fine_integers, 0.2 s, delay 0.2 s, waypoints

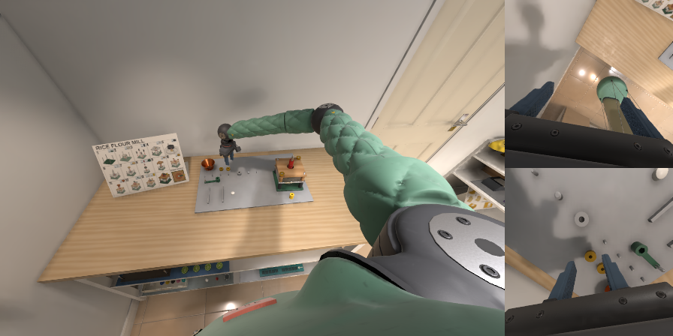R 890 -249 103, -1 0 -100, -61 79 0, 43. L 589 557 632, 0 0 -100, 0 -100 0, 110. Base. Head -26 45. Camera 138 -32 811, 63 -32 -71, -44 -90 1
88968,-24870,10322,10107,-29648,1,4313,58950,55749,63210,31412,2,-33,11000,0,0,0,-4565,7788

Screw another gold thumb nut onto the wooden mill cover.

90538,-23639,9555,10917,-29472,17,4313,58834,55694,63267,31415,5,-8,11000,-1,3,5,-4563,7788
